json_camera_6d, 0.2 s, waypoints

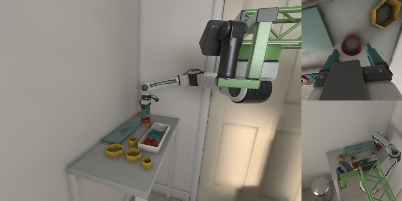R -38 108 1105, -4 97 25, 32 -23 92, 85. Camera 434, 4 -97 -25
{"arm": {"position": [-0.038, 0.108, 1.105], "rotation": [-0.946, -0.116, 0.302, 0.321, -0.226, 0.920], "gripper": 0.085}}

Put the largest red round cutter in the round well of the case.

{"arm": {"position": [-0.038, 0.123, 1.109], "rotation": [-0.946, -0.116, 0.302, 0.321, -0.227, 0.919], "gripper": 0.085}}
